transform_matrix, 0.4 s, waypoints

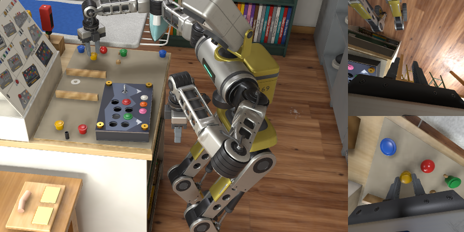R 429 -543 906, 0 0 -100, -95 -30 0, 30. L 279 179 1016, 0 0 -100, 29 96 0, 34. Base. Camera 677 1253 2071, -26 -72 -65, -95 31 4
right matrix: 0.297 -0.955 0.002 0.429 -0.955 -0.297 -0.001 -0.543 0.002 -0.002 -1.000 0.906; gripper: 0.030
left matrix: -0.958 0.287 0.000 0.279 0.287 0.958 -0.001 0.179 0.000 -0.001 -1.000 1.016; gripper: 0.034
base: 0.000 0.000 0.000

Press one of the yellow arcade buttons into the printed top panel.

right matrix: 0.297 -0.955 0.002 0.429 -0.955 -0.297 -0.002 -0.543 0.002 -0.001 -1.000 0.906; gripper: 0.011
